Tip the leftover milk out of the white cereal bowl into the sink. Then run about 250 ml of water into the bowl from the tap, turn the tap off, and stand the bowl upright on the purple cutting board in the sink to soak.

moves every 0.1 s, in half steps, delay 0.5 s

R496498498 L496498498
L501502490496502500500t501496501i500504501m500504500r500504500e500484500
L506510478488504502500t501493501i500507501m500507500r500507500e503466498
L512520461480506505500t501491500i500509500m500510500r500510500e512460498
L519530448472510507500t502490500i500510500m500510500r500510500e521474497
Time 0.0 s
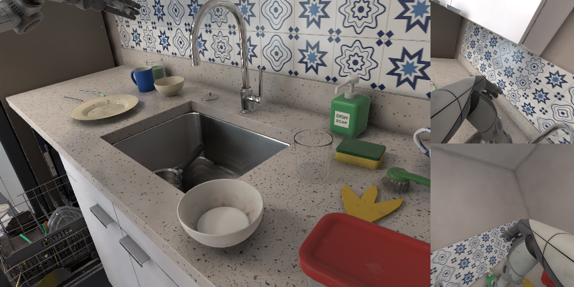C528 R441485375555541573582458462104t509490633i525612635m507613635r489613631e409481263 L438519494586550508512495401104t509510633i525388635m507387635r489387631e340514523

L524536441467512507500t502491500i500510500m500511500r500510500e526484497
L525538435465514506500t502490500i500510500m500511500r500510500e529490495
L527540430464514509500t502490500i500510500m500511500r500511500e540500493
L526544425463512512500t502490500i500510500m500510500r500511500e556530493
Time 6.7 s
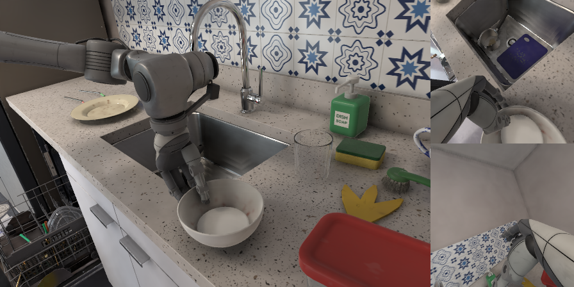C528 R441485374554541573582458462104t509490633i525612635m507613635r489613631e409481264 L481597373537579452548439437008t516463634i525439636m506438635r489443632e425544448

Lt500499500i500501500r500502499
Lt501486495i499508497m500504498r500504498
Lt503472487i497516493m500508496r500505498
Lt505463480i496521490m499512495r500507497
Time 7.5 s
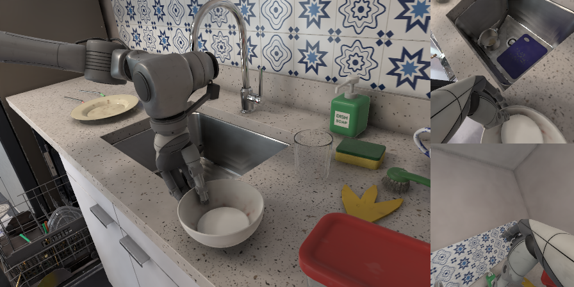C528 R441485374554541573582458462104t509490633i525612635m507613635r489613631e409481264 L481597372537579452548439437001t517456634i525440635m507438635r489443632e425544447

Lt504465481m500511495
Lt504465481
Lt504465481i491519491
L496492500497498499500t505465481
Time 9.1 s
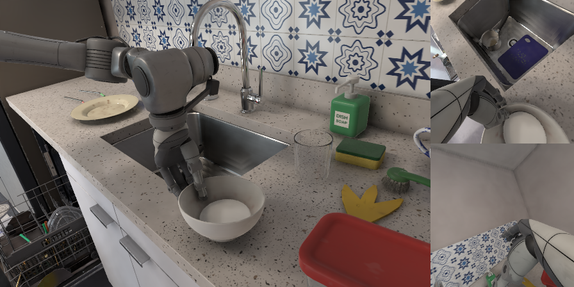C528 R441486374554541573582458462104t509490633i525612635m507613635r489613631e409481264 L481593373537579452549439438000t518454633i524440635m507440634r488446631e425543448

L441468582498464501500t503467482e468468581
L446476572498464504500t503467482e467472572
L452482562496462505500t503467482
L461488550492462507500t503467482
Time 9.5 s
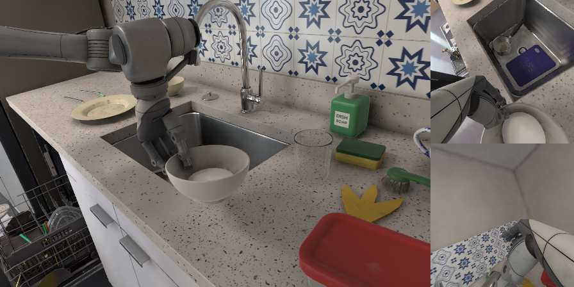C528 R441485374554541573582458462104t509490633i525612635m507613635r489613631e409481264 L473582384546579459558439447000t518454633i524440635m507440634r488446630e423539458

L470494540491464508500t503467482
L480502530489464509500t503467482
L488508519489464509500t502467482
L494512510487466510500t502467482
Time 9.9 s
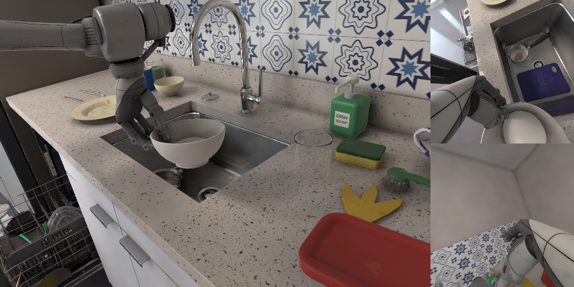C528 R441485374554541573582458462104t509490633i525612635m507613635r489613631e409481264 L461577401554579472571439465000t518454633i524440635m507440634r488446630e416533476

L497514506487466510500t502467482
L497514506487466510500t502467482
L496514505487468510500t502467482m499511494
L494514506486468508500t502467482r501501500
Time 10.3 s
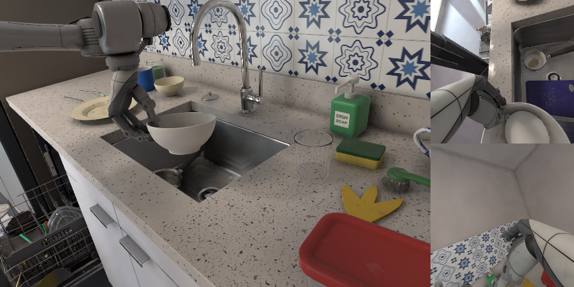C528 R441485375554541573582458462104t509490633i525612635m507613635r489613631e409481264 L456577410556581482581442491000t518454633i524440635m507440634r488446630e410534484

L497512506486466508500t502467482
L497514506487466510500t502467482
L498514505489468509500t502467482r500499500
L498514504488468507500t502467482
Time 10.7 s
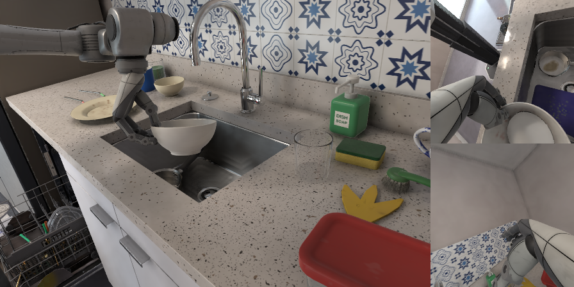C528 R441486374554541573582458462104t509490633i525612635m507613635r489613631e409481264 L456581412552585488585450519000t518454633i524440635m507440634r488446630e407538487

L496514505486466508500t501467482
L497512506486466508500t501467482r500504498
L497512506487468510500t501467482
L497514506489468509500t501467482
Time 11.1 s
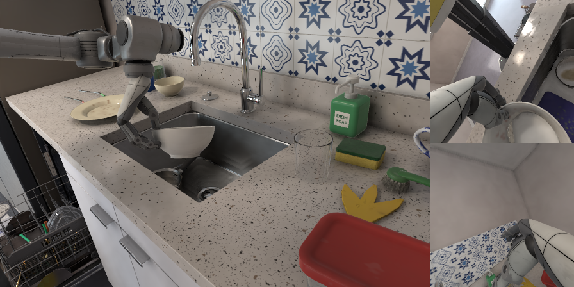C528 R441485375554541573582458462104t509490633i525612635m507613635r489613631e409481264 L455585414547588492580461545000t518454633i524439635m506440634r489446631e403543489

L497514506489466509500t501467482
L498514505486466508500t501467482
L498514505488466507500t501467482r500502499
L497514506489468509500t501467482
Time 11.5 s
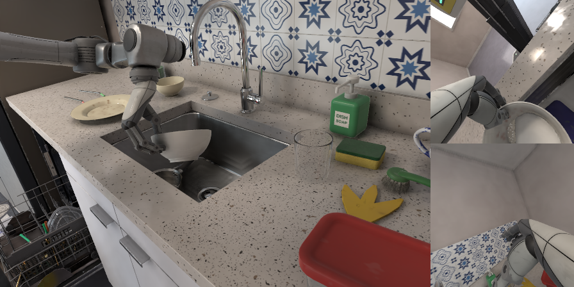C528 R441485375554541573582458462104t509490633i525612635m507613635r489613631e409481264 L455589416542591495568472567000t518454633i524439635m506440634r489446630e398547492

L497512506487468510500t501467482
L498510508486468508500t501467482
L498506513484470509500t500467482m499510495
L498490522477480508500t500467482
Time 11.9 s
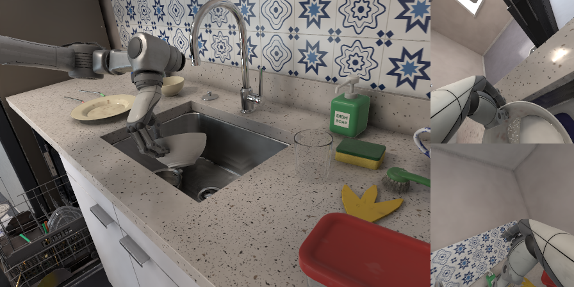C528 R441486375554541573582458462104t509490633i525612635m507613635r489613631e409481264 L455593417535593495550485585000t518454633i524439635m506440634r489446630e392552495

L503472533470490503500t500467482
L505458541468502500500t500467482e470524503
L503452542467510498500t500467482
L505450541466514496500t500467482
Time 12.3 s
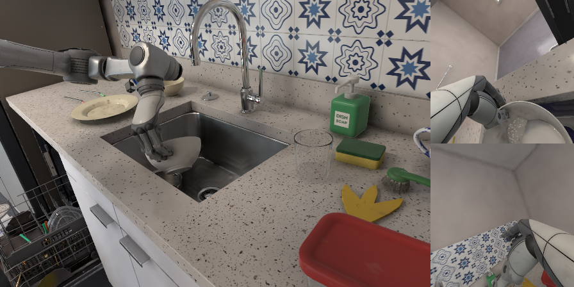C528 R441486375554541573582458462104t509490633i525612635m507613635r489613631e409481264 L455597419529595493528498596000t518454633i524440635m506440634r489446630e386556497

L505450541466514496500t500467482
L505452541467514498500t500467482
L505458541467512498500t499467482
L506468543467508498500t499467482
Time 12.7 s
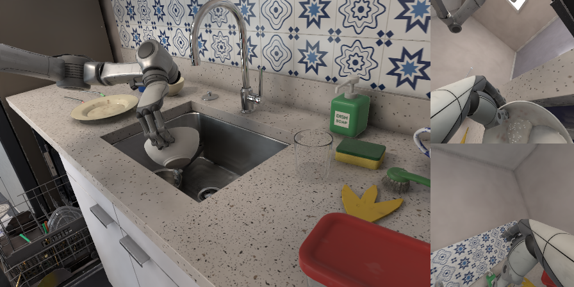C528 R441485375554541573582458462104t509490633i525612635m507613635r489613631e409481263 L456590426526592472524522595000t518454633i524440635m506441634r489447630e378560500

L502480545465504499500t499467482
L502486545463502500500t499467482
L501490543464502502500t499468482
L501492543464502502500t499468483m500508496
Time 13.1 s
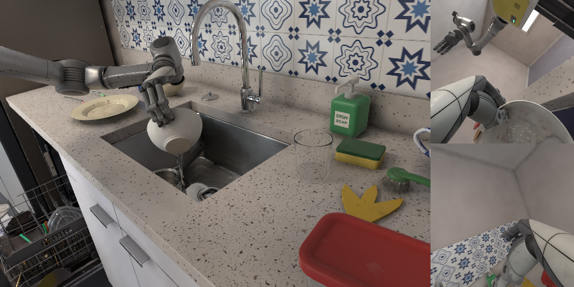C528 R441486375554541573582458462104t509490633i525612635m507613635r489613631e409481263 L457580435523580445533546582000t518455633i524440635m506441634r489447630e376564499

L500492541463500500500t499468483
L501492538466500501500t499468483
L501492534469502502500t498468483
L500492525475502500500t498468483
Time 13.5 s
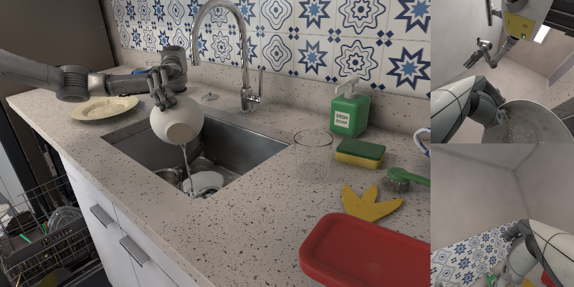C528 R441485375554541573582458462104t509490633i525612635m507613635r489613631e409481263 L459575445522562424535567565000t518454633i524440635m506441634r489447630e376568496

L499494514484500500500t498468483
L498494504493500499500t498468482
Lt498468482
Lt498468482
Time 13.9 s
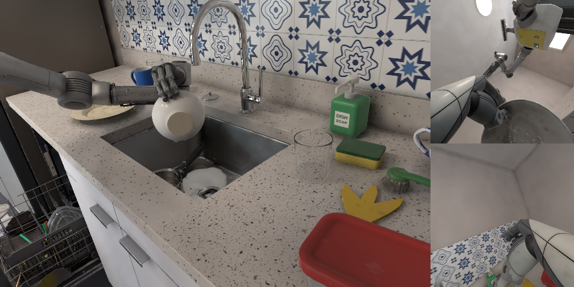C528 R441485375554541573582458462104t509490633i525612635m507613635r489613631e409481263 L459573454521539411534583544000t518454633i524440635m506441634r489446630e379572491

Lt498468483
Lt497468483
Lt497468483
L497496499t497468483
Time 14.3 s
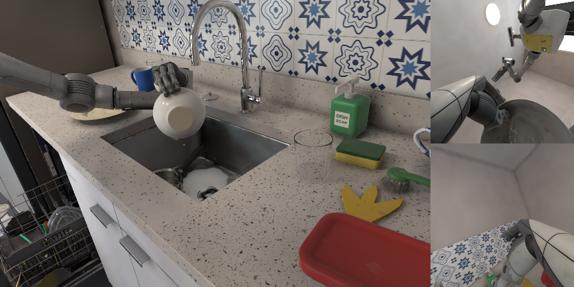C528 R441486375554541573582458462104t509490633i525612635m507613635r489613631e409481263 L460572458521529407534587535000t518454633i524440635m506441634r489446630e381573488

Lt497468483r500503499
L497498495t497468483i497523488
L497506486507500501500t497468483r500502499
L498518476516498505500t497468483r500501499
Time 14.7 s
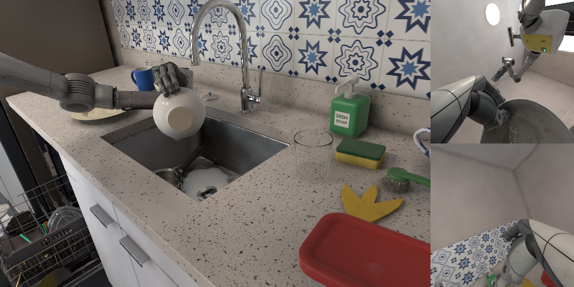C528 R441485375554541573582458462104t509490633i525612635m507613635r489613631e409481263 L460572458521530407534587535000t518454633i524440635m506441634r489446630e382573488

L498530464525498507500t497468483i497522489
L498540453530498508500t496468483r500503498
L498544448535496510500t496468483r500504498
L500548447538496511500t496468483e491500505
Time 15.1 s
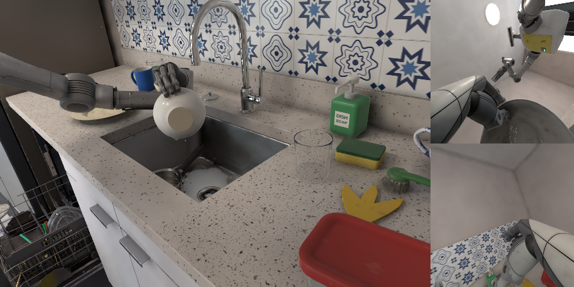C528 R441486375554541573582458462104t509490633i525612635m507613635r489613631e409481263 L460573457521530407533587536000t518455633i524440635m506441634r489446630e382573487

L500548447537496509500t496468483r500503499
L499548445537496509500t496468483
L499548445537496509500t496468483
L501548444537496509500t496468483r500501499
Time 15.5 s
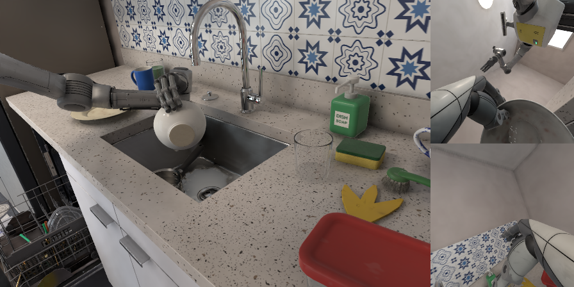C528 R441485375554541573582458462104t509490633i525612635m507613635r489613631e409481263 L460582449520549415528580553000t518455633i524440635m506441634r489446630e379573489

L502548446537496509500t495468483
L502550446538496511500t495468483r500502499
L501550453537498509500t495468483
L503546461536500507500t495468483
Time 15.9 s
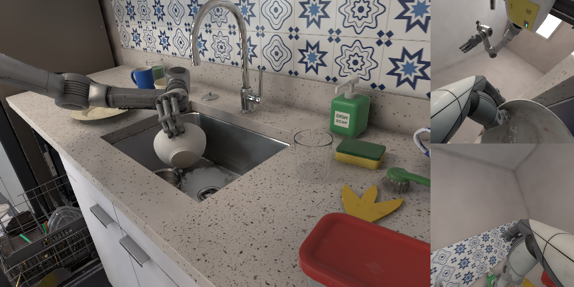C528 R441486375554541573582458462104t509490633i525612635m507613635r489613631e409481263 L461595438517573433520564575000t518455633i523440635m506441634r489447630e377573491

L506546474538500506500t495468483
L507544484539502503500t495468483m500507497
L509542500539504501500t495468483
L510540510539508501500t494468483
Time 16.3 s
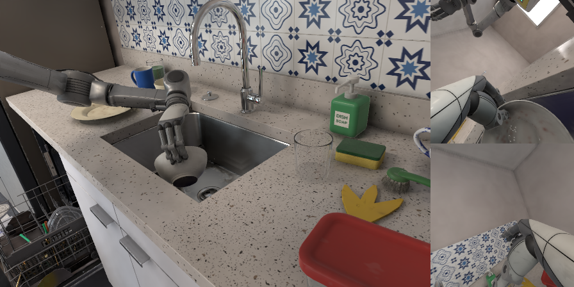C528 R441485375554541573582458462104t509490633i525612635m507613635r489613631e409481263 L461608427512589457514541590000t518455633i523440635m506441634r489447630e380571491

L511538524538510502500t494468483m500508496
L513536534537510500500t494468483
L514536545537512497500t494468483
L514534552537516497500t494468483
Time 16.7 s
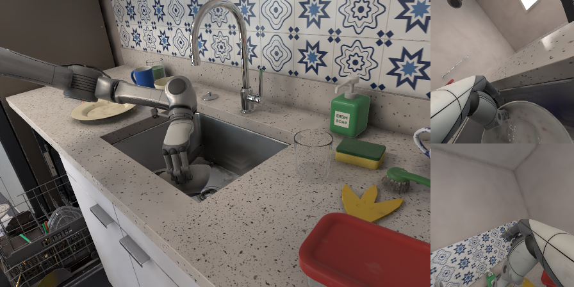C528 R441486375554541573582458462104t509490633i525612635m507613635r489613631e409481264 L463619424507598484514515598000t518455633i523440635m506441634r489447630e388567488

L514532557537516497500t494468483
L515532558536516495500t494468483
L515532558536516495500t493468483
L515532558537514497500t493468483
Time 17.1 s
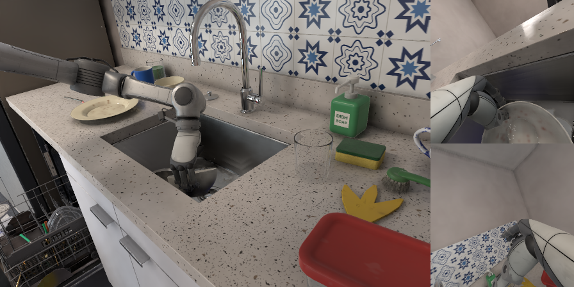C528 R441486375555541573582458462104t509490633i525612635m507613635r489613631e409481264 L466629432507599511522488597000t518455633i523440635m506441634r489447630e396561485

L515532558537516497500t493468483
L513536555535516496500t493468483
L503548542524510498500t493468483
L496554525514504497500t493468483
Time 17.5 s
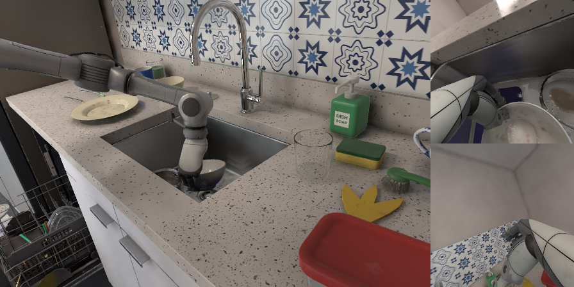C528 R441486375555541573582458462104t509490633i525612635m507613635r489613631e409481264 L470638446512593536532462587000t518455633i523440635m506441634r489447630e402557482

L492546509t493468483
L496530500503500498500t493468483
L496514498t493468483
Lt493468483
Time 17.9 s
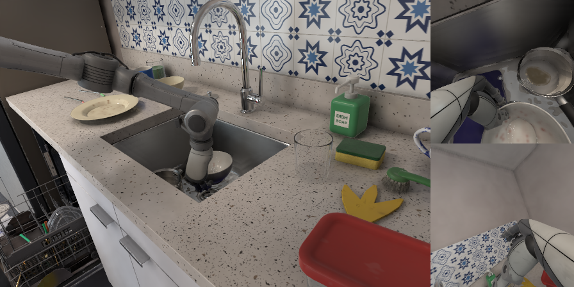C528 R441486375555541573582458462104t509490633i525612635m507613635r489613631e409481264 L474646460518581556540442571000t518455633i523440635m506441634r489447630e406556477

Lt493468483
Lt493468483
Lt493468483
Lt493468483
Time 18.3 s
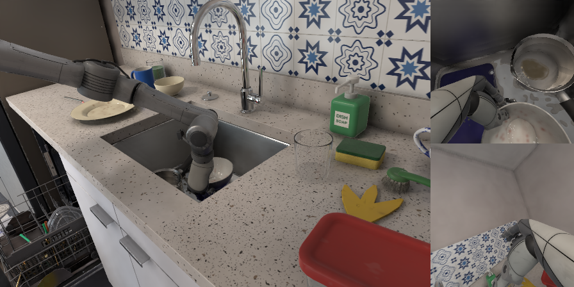C528 R441485375554541573582458462104t509490633i525612635m507613635r489613631e409481264 L473656462519578559540439568000t518455633i523440635m506441634r489447630e407560472

L496498498t493468483
Lt493468483
L496498498t493468483
Lt493468483
